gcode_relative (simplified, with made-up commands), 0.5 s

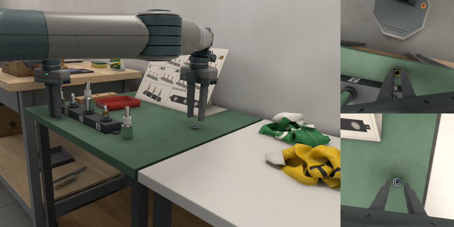R 749 -307 48, 0 0 -100, 2 -100 0, 40. L 408 84 15, 0 0 -100, -41 91 0, 16. Base. Camera 47 -940 323, 65 71 -28, 74 -67 4

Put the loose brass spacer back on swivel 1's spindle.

T2 G91 G1 X15.6 Y24.5 Z49.2 A0.1 B0.1 C5.5 S0.3
